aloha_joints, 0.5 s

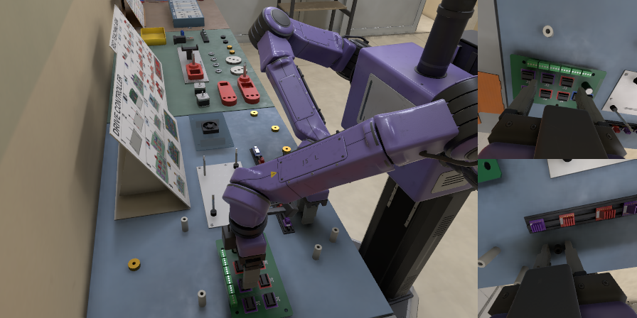R joints 114 6 64 112 -54 -72 122, 336 47 16, 0 0 -100, -10 -99 0, 31. L joints 135 13 23 91 -15 -62 40, 545 172 66, 0 -1 -100, -10 -99 1, 78. Torso joints 656. Base. Camera 707 562 696, -26 -72 -64, -95 32 3
[2.359, 0.222, 0.410, 1.591, -0.260, -1.084, 0.701, 0.83, 1.994, 0.107, 1.120, 1.959, -0.939, -1.253, 2.127, 0.33, 0.656, 0.000, 0.000, 0.000]

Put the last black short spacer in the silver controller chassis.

[2.359, 0.222, 0.410, 1.591, -0.260, -1.084, 0.701, 0.83, 1.994, 0.108, 1.117, 1.962, -0.944, -1.248, 2.127, 0.00, 0.656, 0.000, 0.000, 0.000]
